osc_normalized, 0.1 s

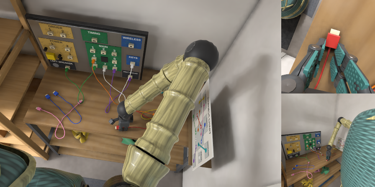R 502 -300 779, 1 5 -100, 99 -13 0, 21. Camera 33 -214 1954, 49 -17 -85, -21 -98 8

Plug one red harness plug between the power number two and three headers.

[0.000, 0.000, 0.000, 0.000, 0.000, 0.000, 1.00]
